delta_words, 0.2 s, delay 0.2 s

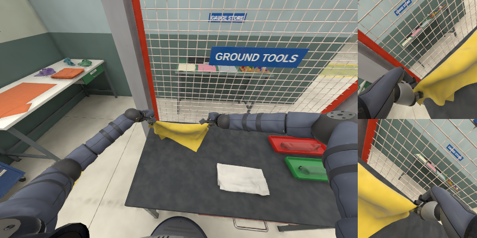R 199 569 515, 0 98 18, -1 -18 98, 0, tips 14 50 123, 23 54 127, 3 45 124, -12 47 122, -28 49 109. L -173 573 539, 4 99 14, -28 14 -95, 0, tips 15 -37 125, 22 -49 125, 8 -49 126, -13 -47 122, -28 -49 110. Base. Head 5 45. Camera 1578, 0 71 71, 100 0 0

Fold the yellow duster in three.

R right 4 down 33 away 31 tipnear 1 ccw 2t505528484i496477489m502493496r500501500l500501500 L right 2 down 36 away 28 tipnear 3 cw 1 tipleft 1t504463481i497521490m497511494r500500500l500499500 B500500500
